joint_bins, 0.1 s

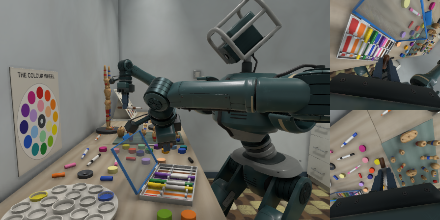R joints 126 87 -101 99 99 -111 54, 360 -479 202, 4 6 -100, -63 -77 -7, 11. L joints 99 36 -97 93 -43 75 29, 412 46 145, -38 -53 -76, -24 -73 64, 14. Torso joints 274. Base. Camera 720 593 331, -48 -87 -13, -87 48 1

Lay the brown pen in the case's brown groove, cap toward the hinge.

126 127 132 143 136 132 111 0 127 127 130 127 129 127 126 1 128 128 128 128
